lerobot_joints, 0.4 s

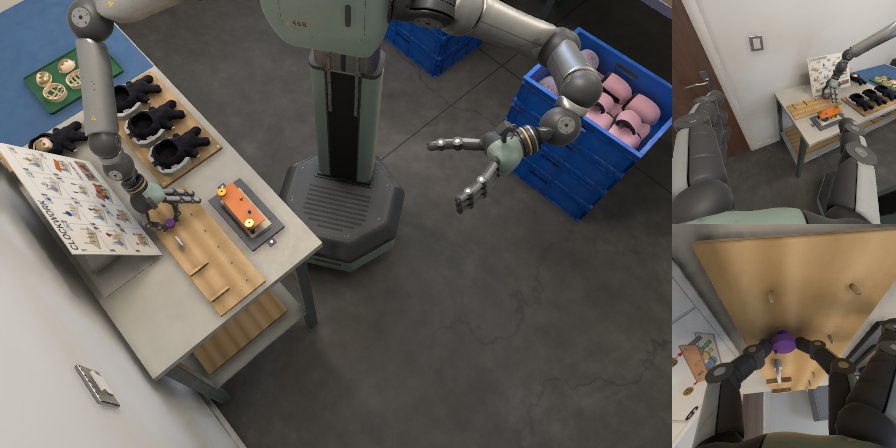R joints 69 63 -107 82 -37 12 -37, 514 -378 833, 16 36 -92, -84 54 6, 24, tips 0 -22 145, 23 102 129, 0 20 147, -23 102 130. L joints -30 59 57 121 -62 39 146, 438 344 1271, 52 -82 -25, -86 -51 -10, 126, tips 0 76 145, 23 -74 147, 0 -74 147, -23 -74 147. Torso joints 855. Base. Camera 1008 266 2175, -41 -12 -91, -24 97 -1
{"right_j1.pos": 68.7, "right_j2.pos": 63.1, "right_j3.pos": -107.2, "right_j4.pos": 82.3, "right_j5.pos": -36.6, "right_j6.pos": 11.7, "right_j7.pos": -36.5, "right_grip.pos": 19, "right_thumb_x.pos": 0.0, "right_thumb_y.pos": -22.0, "right_thumb_z.pos": 145.0, "right_index_x.pos": 23.0, "right_index_y.pos": 102.2, "right_index_z.pos": 129.3, "right_middle_x.pos": 0.0, "right_middle_y.pos": 19.6, "right_middle_z.pos": 146.9, "right_ring_x.pos": -23.0, "right_ring_y.pos": 102.2, "right_ring_z.pos": 129.6, "left_j1.pos": -30.4, "left_j2.pos": 58.9, "left_j3.pos": 57.1, "left_j4.pos": 121.2, "left_j5.pos": -62.0, "left_j6.pos": 38.8, "left_j7.pos": 145.6, "left_grip.pos": 100, "left_thumb_x.pos": 0.0, "left_thumb_y.pos": 75.7, "left_thumb_z.pos": 144.9, "left_index_x.pos": 23.0, "left_index_y.pos": -74.1, "left_index_z.pos": 146.5, "left_middle_x.pos": 0.0, "left_middle_y.pos": -74.1, "left_middle_z.pos": 146.5, "left_ring_x.pos": -23.0, "left_ring_y.pos": -74.1, "left_ring_z.pos": 146.5, "t1.pos": 854.9, "forward.pos": 0.0, "left.pos": 0.0, "turn_left.pos": 0.0}

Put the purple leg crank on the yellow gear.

{"right_j1.pos": 70.8, "right_j2.pos": 65.6, "right_j3.pos": -106.0, "right_j4.pos": 86.4, "right_j5.pos": -39.4, "right_j6.pos": 10.2, "right_j7.pos": -34.8, "right_grip.pos": 6, "right_thumb_x.pos": 0.0, "right_thumb_y.pos": -9.3, "right_thumb_z.pos": 140.2, "right_index_x.pos": 23.0, "right_index_y.pos": 92.5, "right_index_z.pos": 137.6, "right_middle_x.pos": 0.0, "right_middle_y.pos": 0.1, "right_middle_z.pos": 139.3, "right_ring_x.pos": -23.0, "right_ring_y.pos": 92.6, "right_ring_z.pos": 137.3, "left_j1.pos": -30.4, "left_j2.pos": 58.9, "left_j3.pos": 57.2, "left_j4.pos": 121.2, "left_j5.pos": -62.0, "left_j6.pos": 38.8, "left_j7.pos": 145.6, "left_grip.pos": 100, "left_thumb_x.pos": 0.0, "left_thumb_y.pos": 75.8, "left_thumb_z.pos": 144.9, "left_index_x.pos": 23.0, "left_index_y.pos": -74.1, "left_index_z.pos": 146.5, "left_middle_x.pos": 0.0, "left_middle_y.pos": -74.1, "left_middle_z.pos": 146.5, "left_ring_x.pos": -23.0, "left_ring_y.pos": -74.1, "left_ring_z.pos": 146.5, "t1.pos": 854.9, "forward.pos": 0.0, "left.pos": 0.0, "turn_left.pos": 0.0}
